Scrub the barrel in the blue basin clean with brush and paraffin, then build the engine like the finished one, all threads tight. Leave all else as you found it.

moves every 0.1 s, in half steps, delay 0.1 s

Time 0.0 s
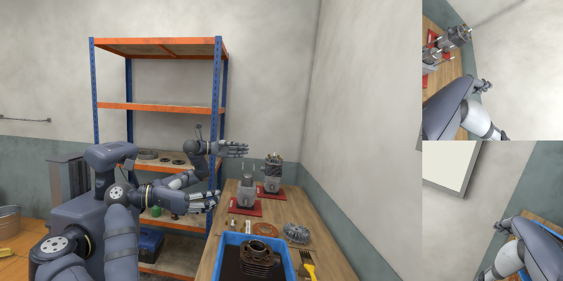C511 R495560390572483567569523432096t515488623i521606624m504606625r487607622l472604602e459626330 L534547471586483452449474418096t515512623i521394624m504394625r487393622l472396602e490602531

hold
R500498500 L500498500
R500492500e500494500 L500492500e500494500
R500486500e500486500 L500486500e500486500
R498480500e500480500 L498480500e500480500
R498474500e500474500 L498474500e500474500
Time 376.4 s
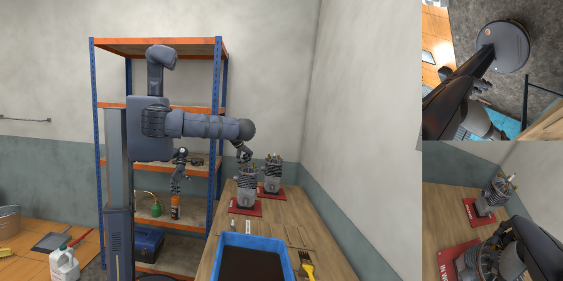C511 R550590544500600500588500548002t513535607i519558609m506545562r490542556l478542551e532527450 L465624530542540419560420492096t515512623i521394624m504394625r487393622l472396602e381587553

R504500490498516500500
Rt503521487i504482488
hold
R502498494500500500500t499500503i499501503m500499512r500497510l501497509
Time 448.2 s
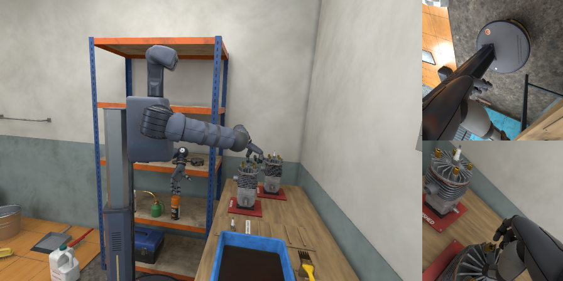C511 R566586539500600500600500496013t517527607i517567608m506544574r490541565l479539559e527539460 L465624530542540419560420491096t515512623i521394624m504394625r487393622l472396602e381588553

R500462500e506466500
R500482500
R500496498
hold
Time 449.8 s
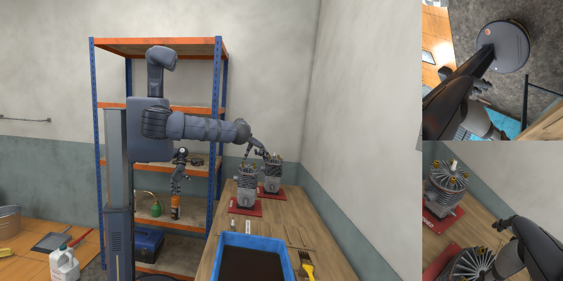C511 R566579539500600500600500496096t515488623i524605625m506606625r490541566l479539559e529532459 L465624530542540419560420491096t515512623i521394624m504394625r487393622l472396602e381588553

R461498438500468500500t500515501i500488501m500488500
R457496422500464502500t500516501i500490500m500488500
R457496420500464502500t500513500i500495498m500488500
R455498424500462500500t500513500i500493499m500488500
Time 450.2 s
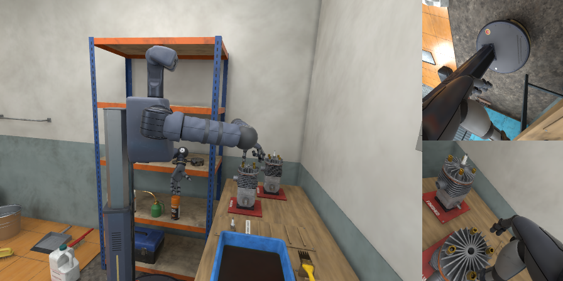C511 R559578526500600500598500518074t515503624i524592626m506593625r490541566l479539559e533533444 L465623529542540419560420491096t515512623i521394624m504394625r487393622l472396602e381588553

R455498428500462500500t500514500i500489500m500488500e499494394
R455502430500462502500t500513500i500488500m500488500
R457506428500462502500t500509500i500488500m500488500
R459516428500462502500t500502500i500489500m500495500
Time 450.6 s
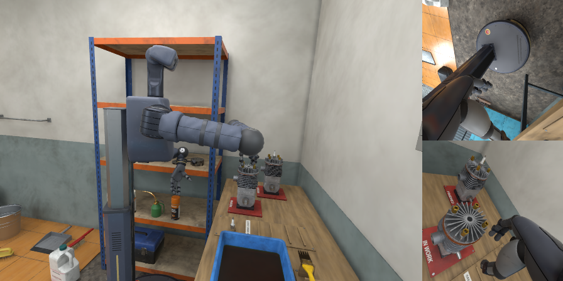C511 R550578513500600500591500542048t515518624i524582625m506579625r490541566l479539559e533533420 L465623530542540419560420492096t515512623i521394624m504394625r487393622l472396602e381588553

R463524432500462500500t500501500i500495500m500495500
R465534437500462500500t500501500m500498500
R467544441498462502500t501514497i499495499m500492498r500500499l500500498
R472552443498464502500t500502500i500498500m500499500r500499500l500499500
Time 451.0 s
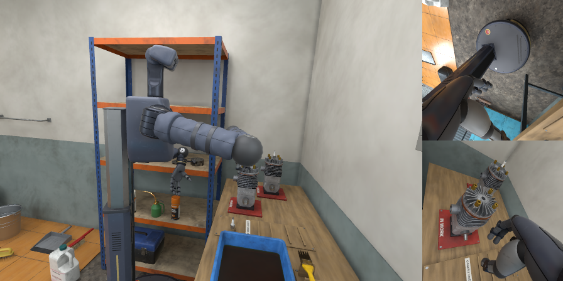C511 R541585496500600500572500569035t515522624i524573625m506571625r490541566l479539559e527536400 L465623529542540419560420491096t515512623i521394624m504394625r487393622l472396602e381588553

R476558445500464500500t501511498i500493499m500495499r500500499l500500499
R476566447500464500500t499494501i501501500m500503501r500500501l500500501e459506438
R476572447500464502500
R478574447500464502500
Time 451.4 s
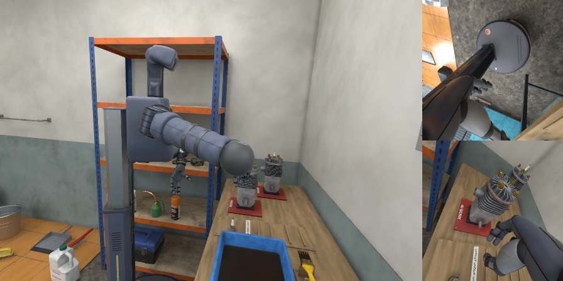C511 R535598484500600500550500586026t515527624i524568625m506569625r490540565l479539559e518538385 L465623529542540419560420491096t515512623i521394624m504394625r487393622l472396602e381588553

R478574449500464500500
R478574451500464500500
R480576455500468500500
R489580470500480500500
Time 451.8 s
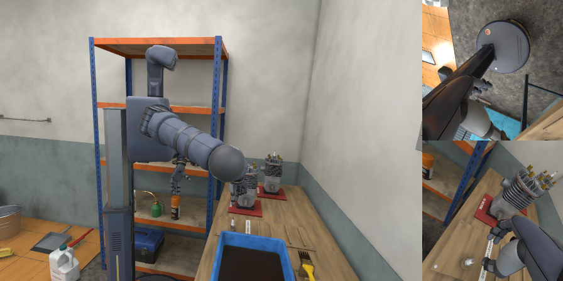C511 R531613474500600500528500596033t514523624i524570625m506571625r490540566l479539559e510540376 L465623529542540419560420491096t515512623i521394624m504394625r487393622l472396602e381588553

R495578486500490500500
R498548496
R498516500
hold
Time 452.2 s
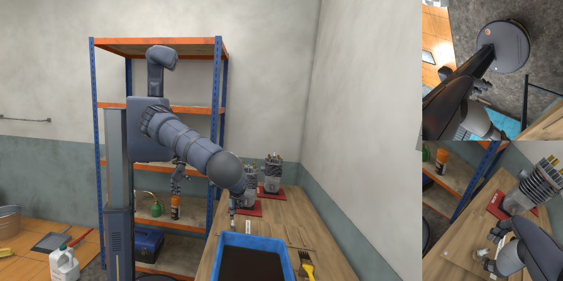C511 R529628470499600500518500598033t514523624i524570625m506571625r490540566l479539559e509544376 L465624530542540419560420491096t515512623i521394624m504394625r487393622l472396602e381588553

hold
hold
hold
R506524502500498500500e511502512
R508546504500496500500
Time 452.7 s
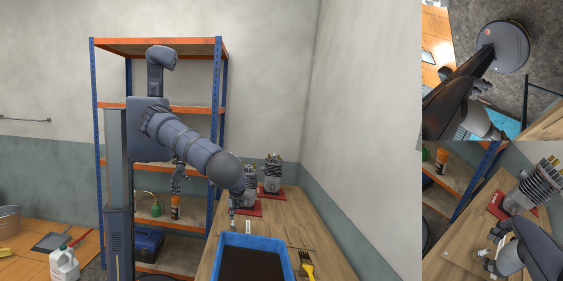C511 R529628470500600500519500598033t514523624i524570625m506571625r490540566l479539559e509544377 L465624529542540419560420491096t515512623i521394624m504394625r487393622l472396602e381588553

R508548506
R504542504500498498500
R502536500
R500528498
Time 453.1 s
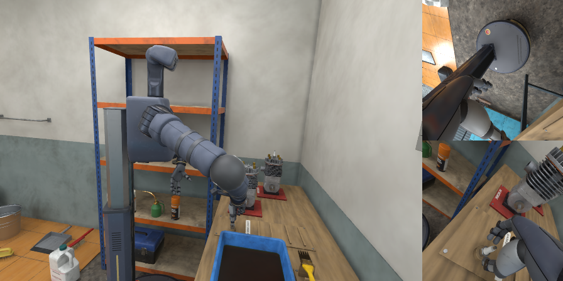C511 R530638471500600500516500599033t514523624i524570625m506571625r490540566l479539559e512548381 L465624530542540419560420491096t515512623i521394624m504394625r487393622l472396602e381588553

R500516500
hold
R500500500
Rt501504500i500497500m500496500
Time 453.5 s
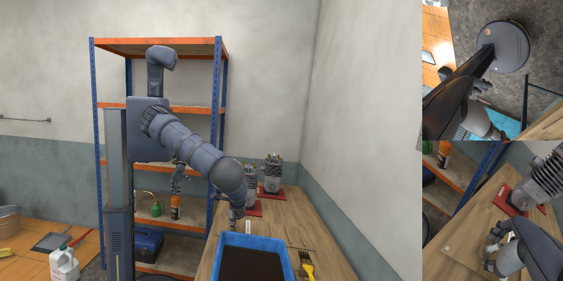C511 R531642471500600500516500599033t514523624i524570625m506571625r490540566l479539559e512550382 L465624529542540419560420491096t515512623i521394624m504394625r487393622l472396602e381588553

Rt501505500i500496500m500495500
Rm500495500
Rt500504500i500496500m500495500
Rt500503500i500496500m500495500
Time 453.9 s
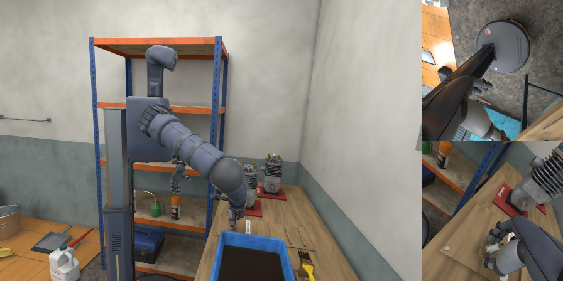C511 R530642470500600500516500599024t515527624i524567625m506565625r490540566l479539559e512550382 L465623529542540419560420491096t515512623i521394624m504394625r487393622l472396602e381588553

Rt500503500i500496500m500495500
Rt500503500i500496500m501500500
Rt500499500i500496500
Ri500496500
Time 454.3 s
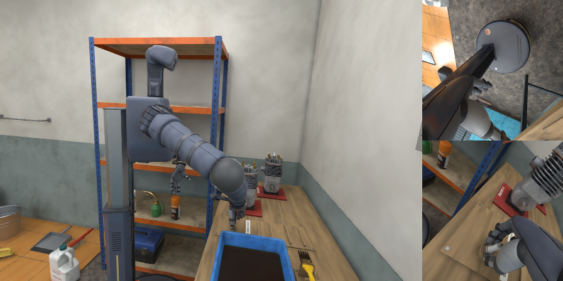C511 R530642470500600500516500599018t515529624i524562625m506563626r490540566l479539559e512550382 L465623529542540419560420491096t515512623i521394624m504394625r487393622l472396602e381588553

Rt500504499i499499500m499497499
Rt501512497i499497499m499494498r500500498l500500498
Rr500500497l501500497
Rt500511497i499495498m500494498
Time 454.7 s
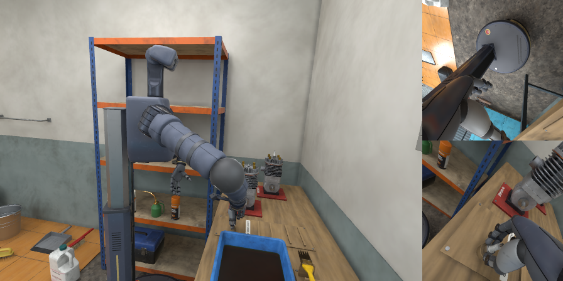C511 R531642470500600500516500599015t516531624i524560625m506562625r490540565l479539558e512550382 L465624529542540419560420491096t515512623i521394624m504394625r487393622l472396602e381588553

Rt500512497i499495498m500493497r500500497l501501497
Ri499494498m500492497r500500497
Rt500513496r500500497l500500498
Rr500500497l500500498
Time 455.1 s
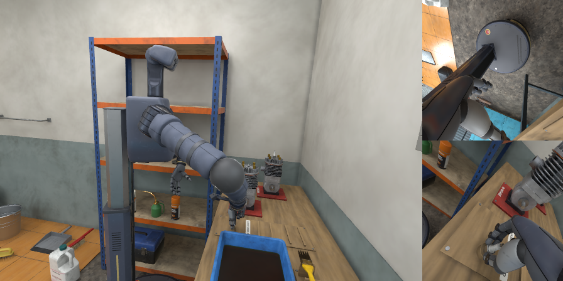C511 R531642470500600500516500599014t516532624i524559625m506562625r490540561l479540555e512550382 L465623529542540419560420491096t515512623i521394624m504394625r487393622l472396602e381588553

Rl500500498
Rr500501497l500501498
R500494500
R500462500
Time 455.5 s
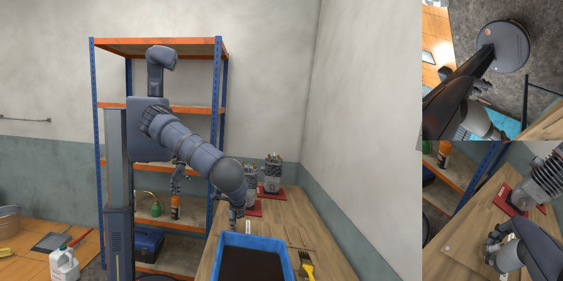C511 R530642470500600500516500599014t516532624i524559625m506562625r491541558l479540552e512550382 L465624529542540419560420491096t515512623i521394624m504394625r487393622l472396602e381588553

R502428500t499513496r499501499l500501499
R500412502500498502500
R502410506500496502500t499515495i499494498m499491496r499501499
R507414518500488500500t500517495i498493498m499489496r500502499
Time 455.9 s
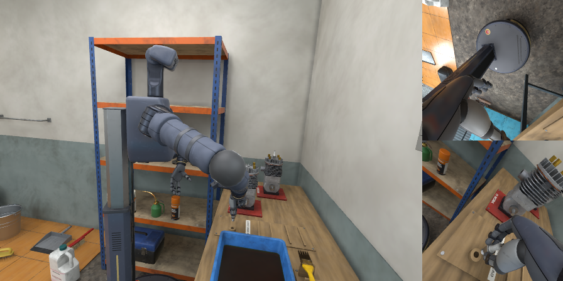C511 R531626471500600500515500599014t515532624i524559625m506562625r490542556l478542551e511544378 L465623529542540419560420491096t515512623i521394624m504394625r487393622l472396602e381588553

R511416532500480500500t501519494i498492497m500488495e525456515
R518414543500474500500e533456527
R520414551500470500500e538464540
R520414553500468502500
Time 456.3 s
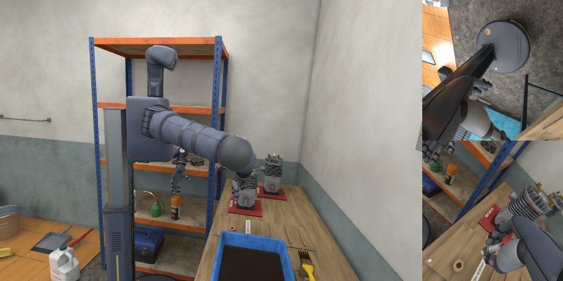C511 R534607478501600500499500600013t515532624i523558625m507562625r490543556l478542551e516534380 L465624529542540419560420491096t515512623i521394624m504394625r487393622l472396602e381588553

R520412551500468502500
R522412553500468500500
R524414557500466500500
R527424561500468500500e537476572
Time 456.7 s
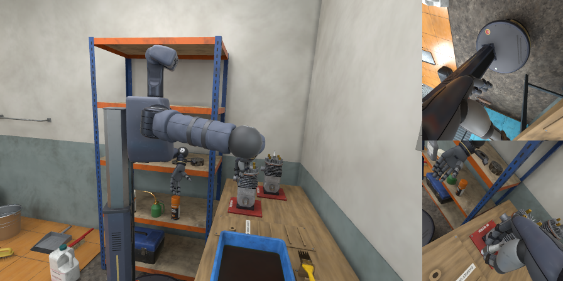C511 R538588490500600500474500597013t515532624i523558625m507562625r490543556l478542551e523528391 L465623529542540419560420491096t515512623i521394624m504394625r487393622l472396602e381588553

R529436565500470500500e535476581
R531448569500472500500e532488589
R535460571500474500500e526492591
R537474574500476500500e523498605
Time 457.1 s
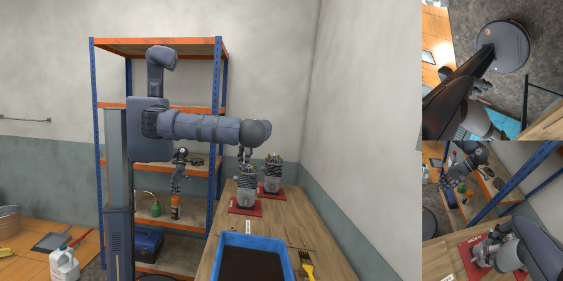C511 R545574505500600500453500588013t515532624i523558625m507562625r490543556l478542551e531524408 L465623530542540419560420491096t515512623i521394624m504394625r487393622l472396602e381588553

R539484578500478500500e515502609
R537494574500482500500t500519493i499494497e507502606
R533500567500486500500e500498600
R525512559500490498500
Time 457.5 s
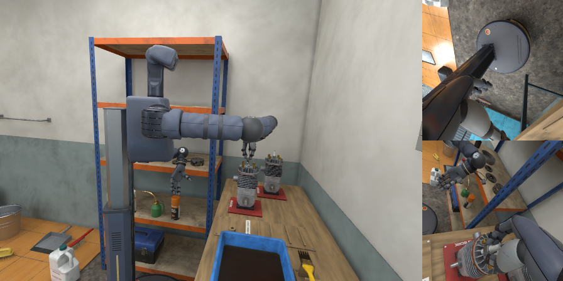C511 R553572521499600500439499580013t515532624i523559624m507562625r490543556l478542551e534524432 L465624530542540419560420492096t515512623i521394624m504394625r487393622l472396602e381588553

R516522553502494498500
R512528546
R510528538
R505518522
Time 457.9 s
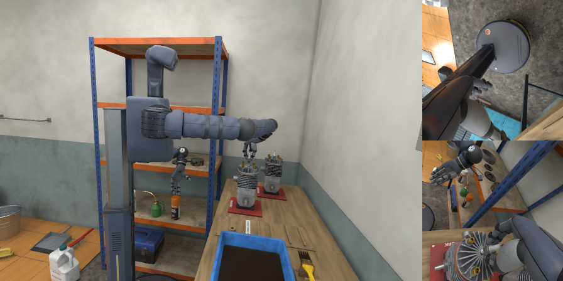C511 R556577532499600501436499577013t515532624i524559624m507562625r490543556l478542551e532526449 L465623530542540419560420491096t515512623i521394624m504394625r487393622l472396602e381588553

hold
Ri499494499m499487494
hold
hold
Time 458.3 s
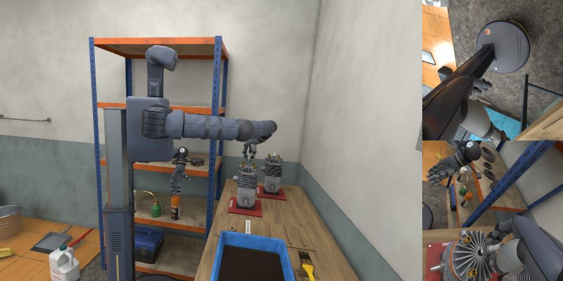C511 R557578534500600501436499577013t515533624i524559625m507562625r490543556l478542551e531528453 L465623529542540419560420491096t515512623i521394624m504394625r487393622l472396602e381588553

hold
R500508502t499512496i499497499m499490495l500500499
R498516502502500498500
R498520500
